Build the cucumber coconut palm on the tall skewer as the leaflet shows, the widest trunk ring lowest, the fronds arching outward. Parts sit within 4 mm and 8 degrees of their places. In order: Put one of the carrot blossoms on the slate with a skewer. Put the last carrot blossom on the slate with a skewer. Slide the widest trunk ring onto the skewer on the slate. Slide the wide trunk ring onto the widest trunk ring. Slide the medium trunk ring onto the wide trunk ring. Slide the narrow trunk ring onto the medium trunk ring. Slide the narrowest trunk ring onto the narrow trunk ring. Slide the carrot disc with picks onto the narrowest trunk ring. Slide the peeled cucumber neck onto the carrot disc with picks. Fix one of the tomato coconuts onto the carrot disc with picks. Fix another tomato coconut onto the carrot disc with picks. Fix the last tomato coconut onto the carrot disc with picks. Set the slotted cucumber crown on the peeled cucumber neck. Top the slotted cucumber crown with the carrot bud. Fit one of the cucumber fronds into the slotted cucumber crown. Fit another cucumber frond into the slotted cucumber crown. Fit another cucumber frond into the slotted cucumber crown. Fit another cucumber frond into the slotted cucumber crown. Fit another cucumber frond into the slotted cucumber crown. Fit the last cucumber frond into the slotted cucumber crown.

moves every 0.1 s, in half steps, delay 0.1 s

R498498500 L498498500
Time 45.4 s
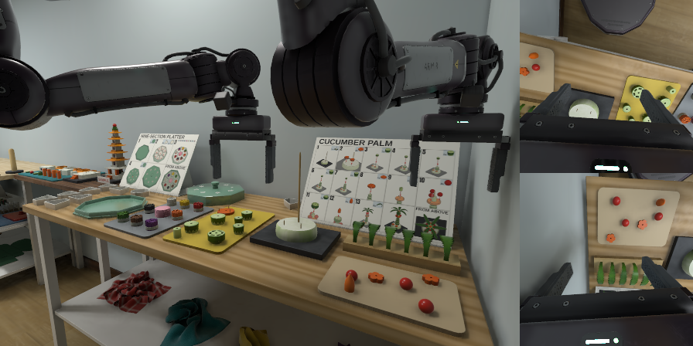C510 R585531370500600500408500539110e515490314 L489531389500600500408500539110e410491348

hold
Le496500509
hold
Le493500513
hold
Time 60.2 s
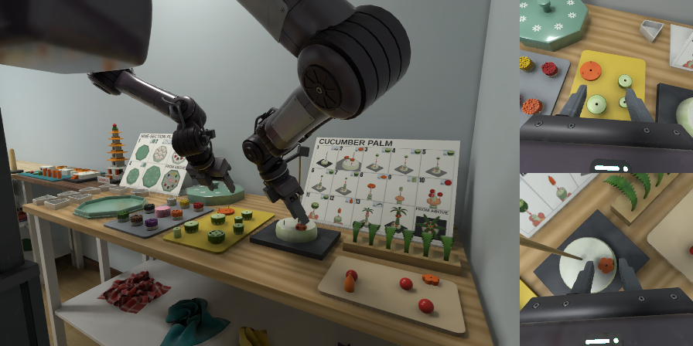C510 R525561416547587516532501405039e523486326 L470551453527571566593500462061e393467451

R529488465501490494500
R554500454503484495500
R571506443504480493505
R578510436504478491500
R578510436506478491500
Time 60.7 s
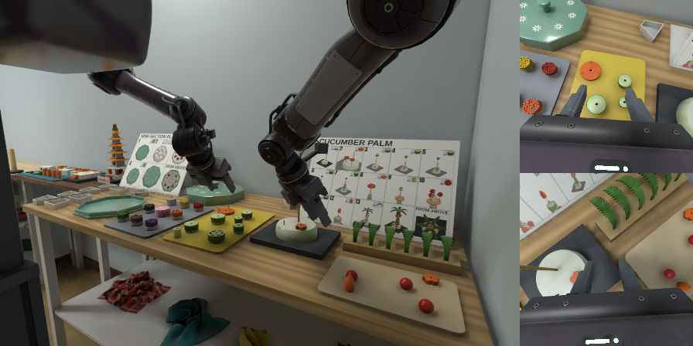C510 R538559404550583525544500410039e533469318 L470551453527571566593500462061e393467451

R576508436506478491500
R576506436506478491500
R578506436506478491500
R578508436506478491500
R578508436506478491500
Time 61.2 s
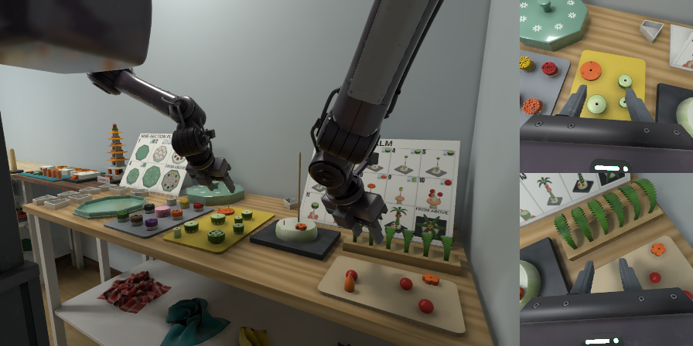C510 R560562387549577540562501422040e541446316 L470551453527571566593500462061e393467451

R576508438508478491500
R569508440507480493500
R559506449505482495500
R542502464503488495500
R523500478503492496500
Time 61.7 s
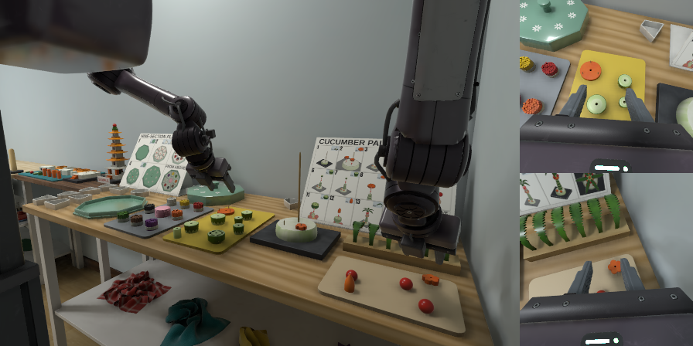C510 R579565372545572553576500435044e542441316 L470551453527571566593500462061e392467451

R508500489
hold
hold
R499504504
R504514509500502500500
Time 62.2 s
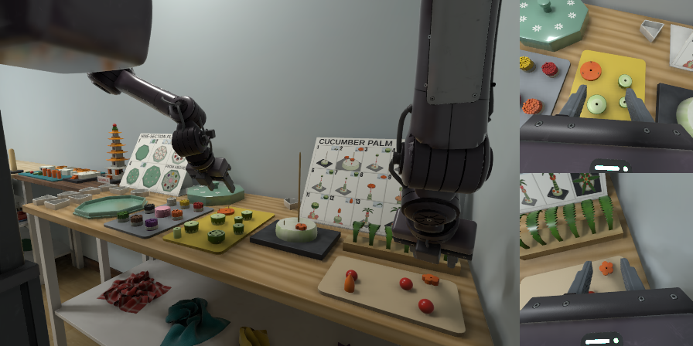C510 R581565370544571555578500437044e542442315 L470551453527571566593500462061e392467451

R505522513500504498500
R505528513
R502530509
R499526504
R498522500
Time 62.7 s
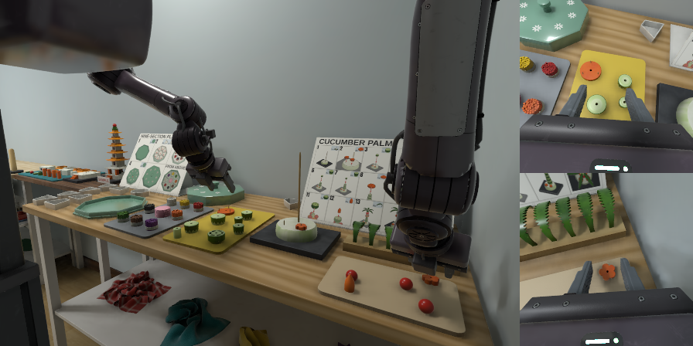C510 R583573374546570554576500435044e539451314 L470551453527571566593500462061e392467451

R498518498
R496508499
R498500500
R498498500
R498498500500500500482
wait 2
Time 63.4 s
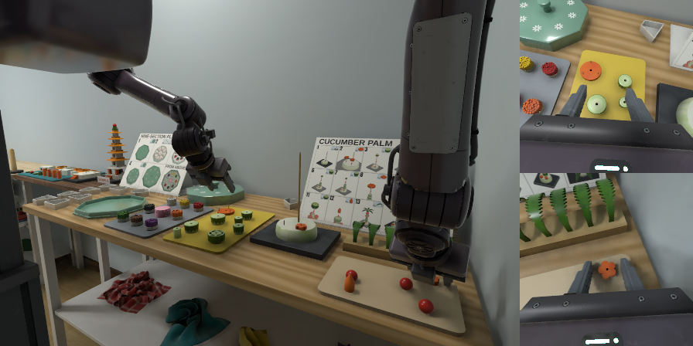C510 R583576374546571554576500436044e538456314 L470551453527571566593500462061e392467451

hold
hold
hold
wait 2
R496484499
R494470501
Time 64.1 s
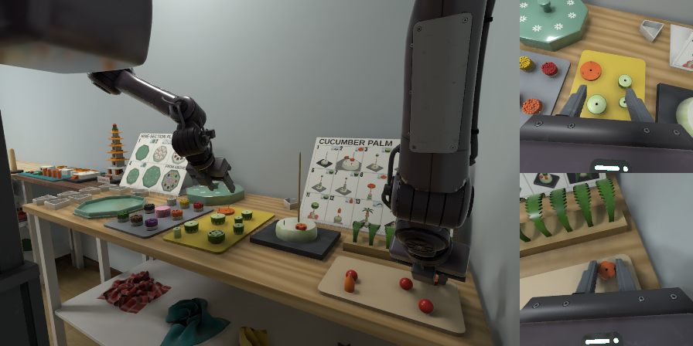C510 R583576374546571554576500436028e538456314 L470551453527571566593500462061e392467451

R479462512500494500500
R458458524500486500500
R437460538500478500500
R418462553500472500500
R409466559500470500500
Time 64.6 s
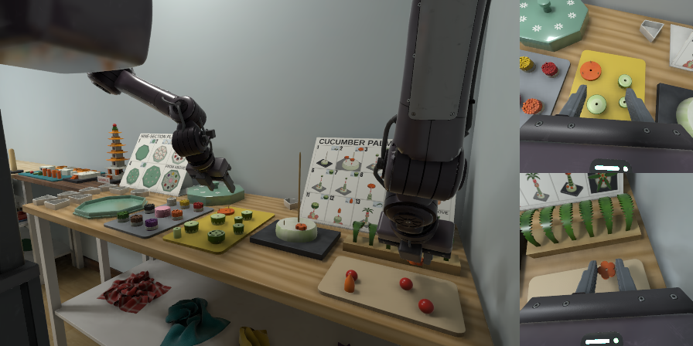C510 R575567379540571558582500443028e541446315 L470551453527571566593500462061e392467451

R406468561502470500500
R404474560502468500500
R402482560500468500500
R402490560500468500500
R402494560502468500500
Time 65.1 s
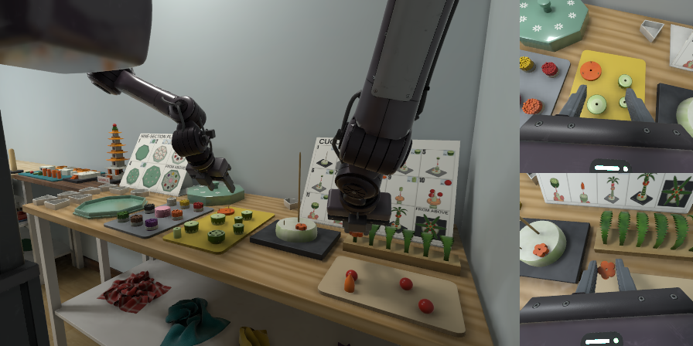C510 R549560395522571567595500469028e542442316 L470551453527571566593500462061e393467451

R402496560500470500500
R402496560500470502500
R410498553500472502500
R420500545500474500500
R442498533500482500500
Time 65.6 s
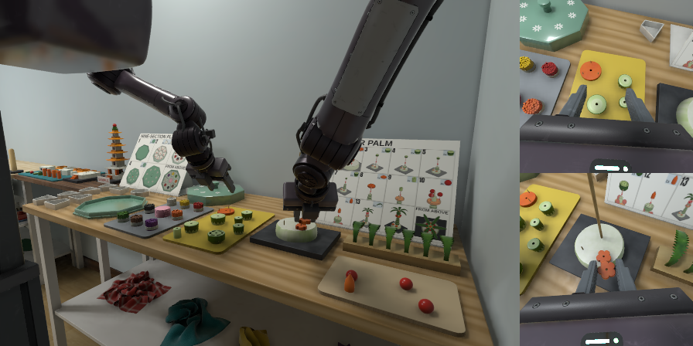C510 R524559412502571571600500497028e540452316 L470551453527571566593500462061e393467451

R464498519500490500500
R482498507500494500500
R494498501
hold
hold
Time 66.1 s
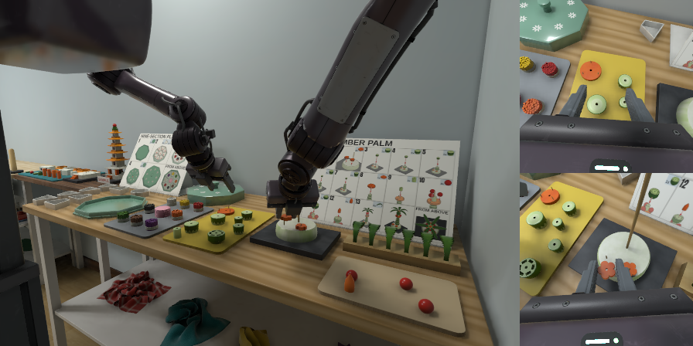C510 R515559417495571571600500507028e539457317 L470551453527571566593500462061e393467451

R496500509
R496502520
R496506528
R496506532
R495510525
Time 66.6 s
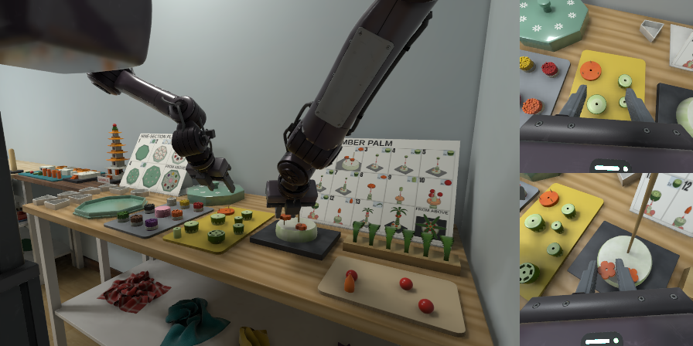C510 R515560421495571571600500507028e538460318 L470551453527571566593500462061e393467451

R497512516
R497516505
R498516502
R498514498
R498512498
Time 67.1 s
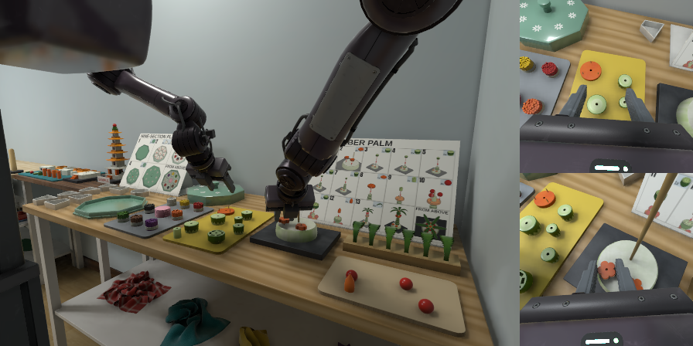C510 R514564425495571571600500507028e536466320 L470551453527571566593500462061e393467451

R496508499
hold
R498500498500500500497
R498500498
hold
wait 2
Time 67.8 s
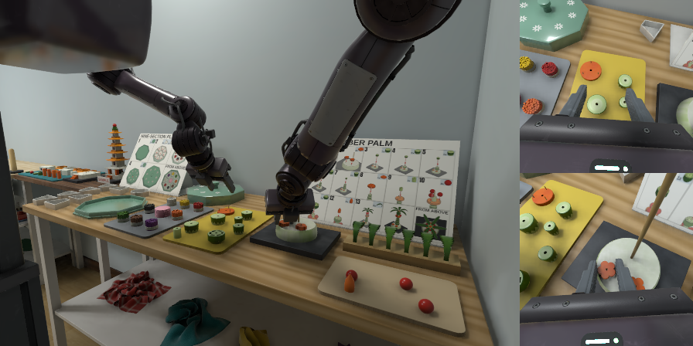C510 R514566425495570571600500507028e535467321 L470551453527571566593500462061e393467451

hold
R498500498500500500511
hold
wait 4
R498492498 L494504499
R500480492 L491514496
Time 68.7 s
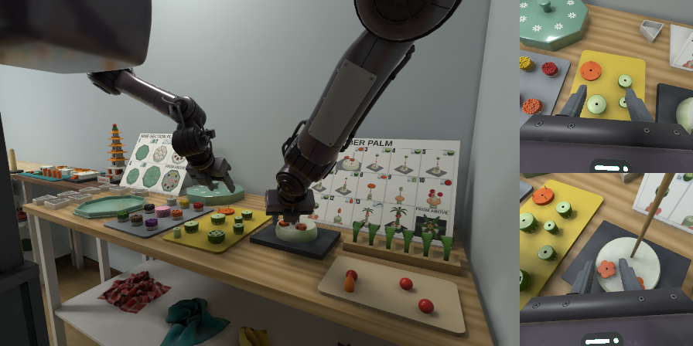C510 R514566425495570571600500507039e535467320 L470551453527571566593500462061e393467451

R502464482500502500500 L485528493
R504452468 L478542489
R520454453496506499500 L476544489
R542468435492512500500 L481534492
R556480424488516500500 L489520496
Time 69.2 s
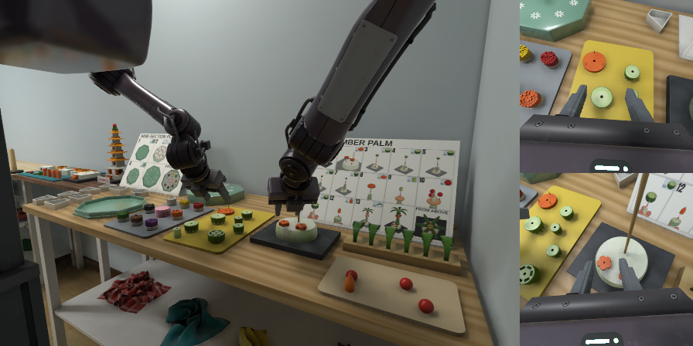C510 R517557418497572570600500505039e540455318 L466560451527571566593500462061e394467450

R564484415486518499500
R564486415486518499497 L496500499
R561486420487518502500
R548488436489514502500
R531492457494510501500
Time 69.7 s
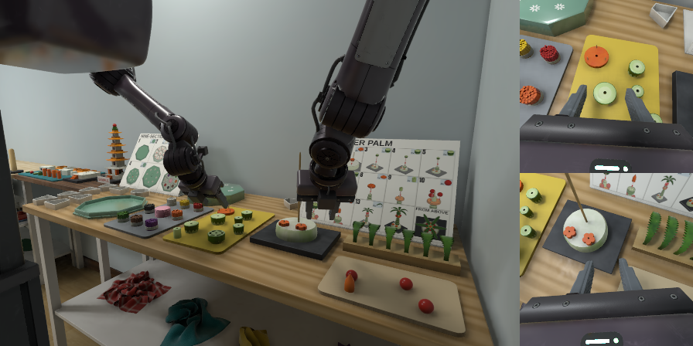C510 R534553396507580560599501488039e544431319 L465563451527571566593500462061e394467450

R515496476496506499500
R504498491
R499498496
hold
R498498500
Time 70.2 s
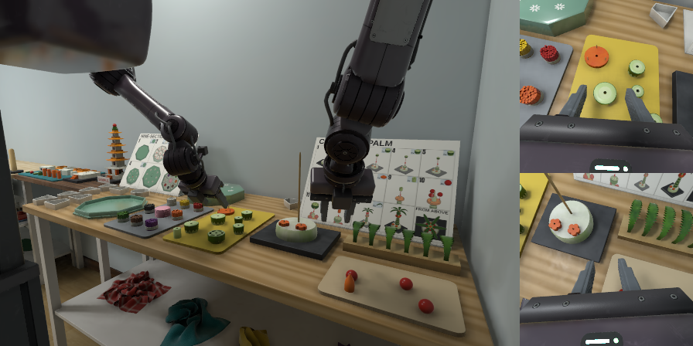C510 R539552390509582557599500484036e544426320 L465563451527571566593500462061e394467450

hold
hold
L499506504500502500500
L502514511
L503522515
L503530517
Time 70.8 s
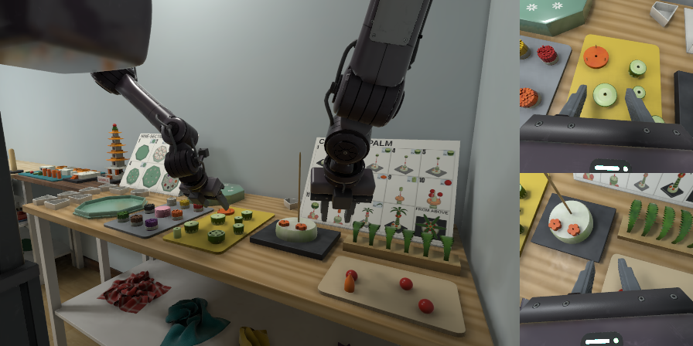C510 R539552390509582557599500484036e544426320 L466565453527571565592500461061e396467450

L502532511
L499530504
L498524500
L498518500
hold
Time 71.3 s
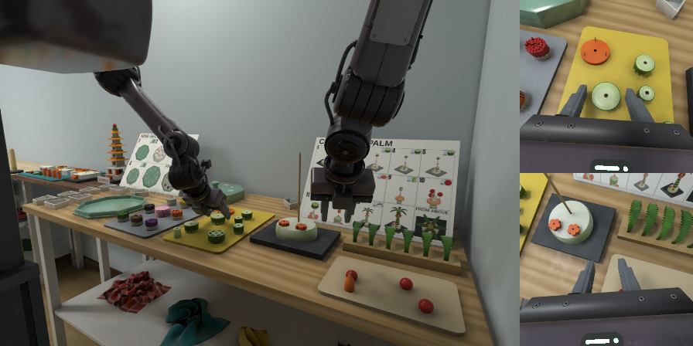C510 R539552390509582557599500484036e544426320 L467573455527571565592500461061e399468447

L496502499
hold
L498498498500500500481
hold
L498498500
hold
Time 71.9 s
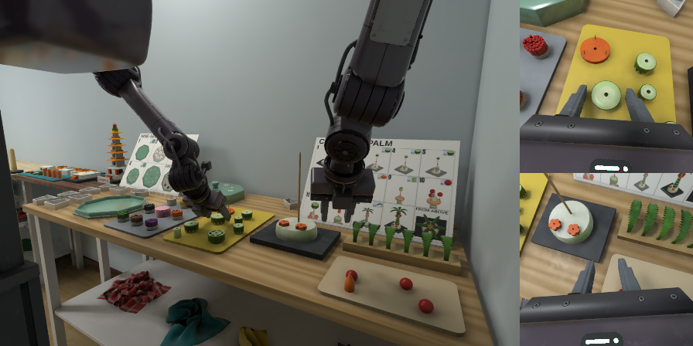C510 R539552390509582557599500484036e544426320 L466574455527571565592500461058e400469447

hold
hold
hold
hold
L496488499
L500474498500502500500
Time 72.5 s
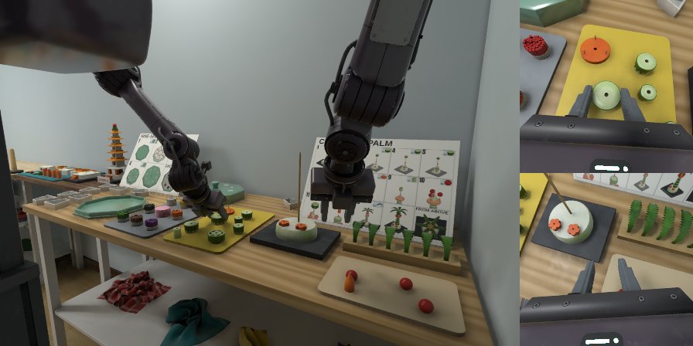C510 R539552390509582557599500484036e544426320 L466574455527571565592500461044e400469447

L512454492500510500500
L526438483500518500500
L546428473500528500500
L560424465500538500500
L565420462500542500500
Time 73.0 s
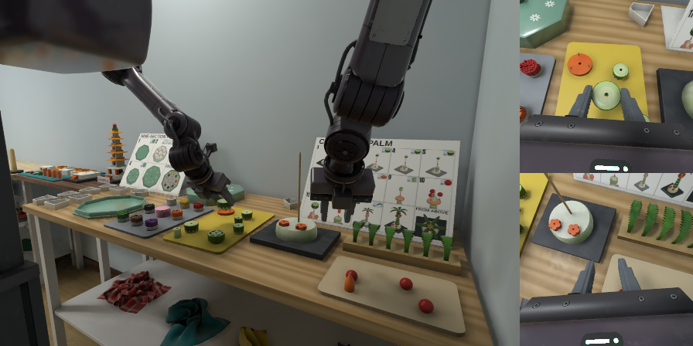C510 R539552390509582557599500484036e544426320 L474559451538571559584500446044e400460451

L563420462500542500500e531416508
L563420462500542498500
L561420459500542498500
L561420459500542500500
L563420460500542500500
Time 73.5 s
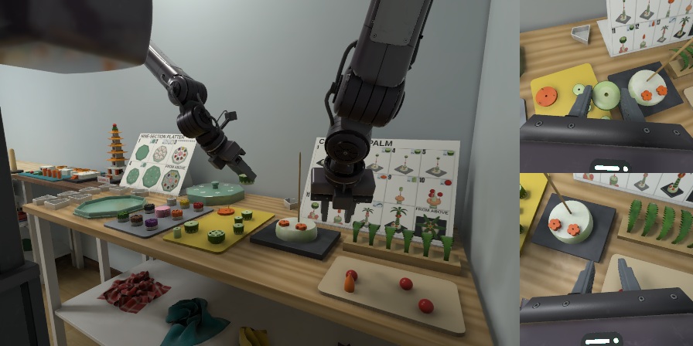C510 R539552390509582557599500484036e544426320 L492537440558571540556500417044e406438453

L561420459498542500500
L559420459498542500500
L552428464500538500500
L545438468500532498500
L531456478500522498500e508472489
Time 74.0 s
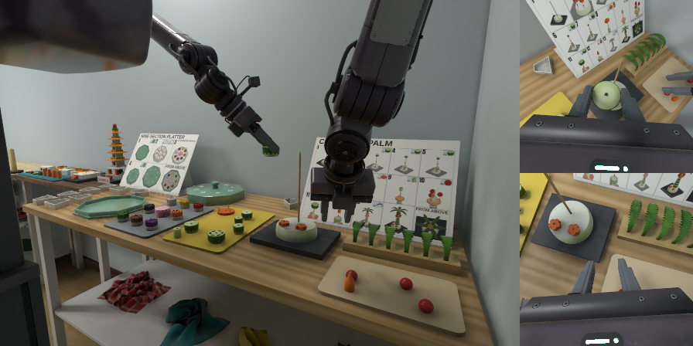C510 R539552390509582557599500484036e544426320 L509517430569571515522500402044e408422452

L517472487500514500500
L505486493
hold
hold
hold
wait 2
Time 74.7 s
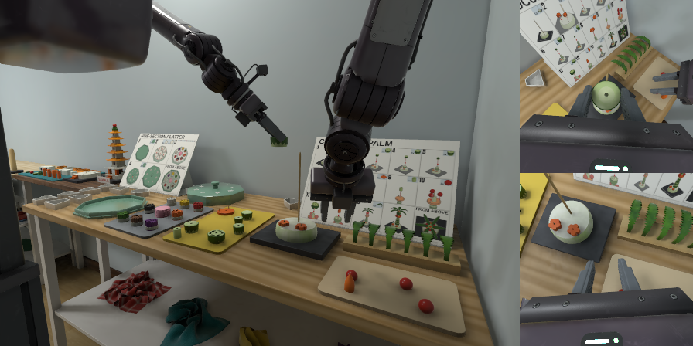C510 R539552390509582557599500484036e544426320 L513512427570571509513500401044e409417450

L496500501
hold
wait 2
L508498500
L522500500
L538500502
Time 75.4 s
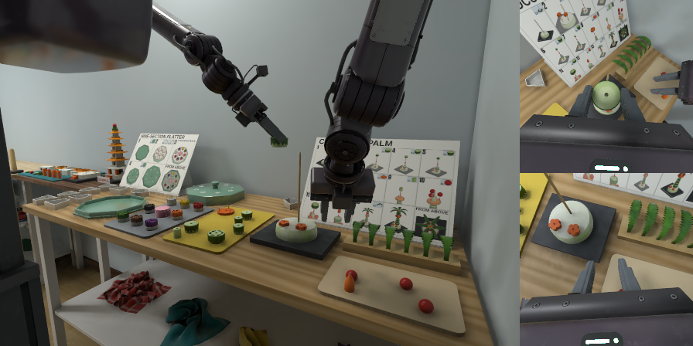C510 R539552390509582557599500484036e544426320 L513512428570571509513500401044e410417450

L548502504e527532487
L546504503500500498500e520542492
L536506503e515546495
L520510502e513540496
L504516501e509530498
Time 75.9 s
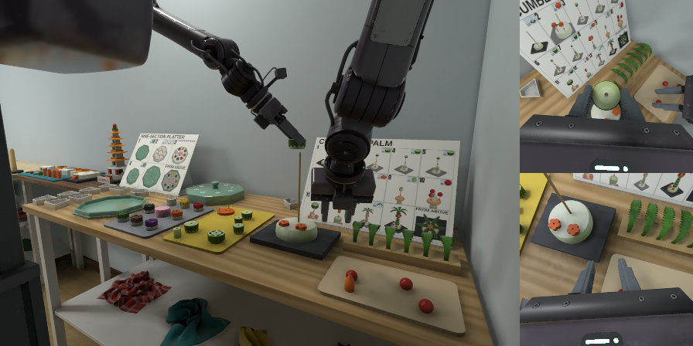C510 R539552390509582557599500484036e544426320 L525514429570571509513500401044e415426448

L498520498e505524497
L496526499e504528499
L498542500e500548500
L498562502e501564496
L498574502e502574490
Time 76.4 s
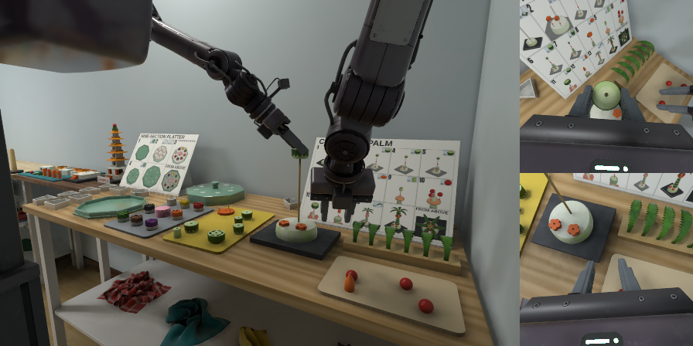C510 R539552390509582557599500484036e544426320 L527521429570571509513500401044e416435448

L496580501e496584487
L496582501e496584481
L498582502e499578473
L498582502e498578467
L496582501e497576463
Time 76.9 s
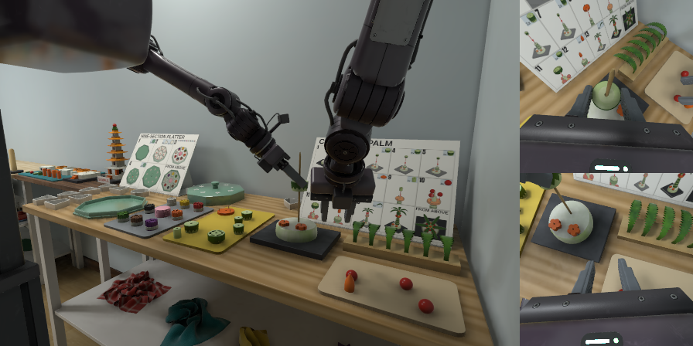C510 R539552390509582557599500484036e544426320 L527543429570571509513500401044e415456444

L496572501e500564461
L498560502e500556459
L498542502e502538468
L496524501e506520479
L498508502
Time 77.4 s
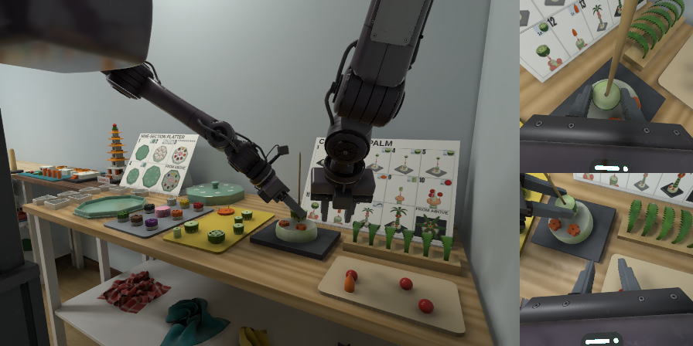C510 R539552390509582557599500484036e544426320 L526562429570571509513500401044e414472435

hold
hold
L498496502500500500517
hold
hold
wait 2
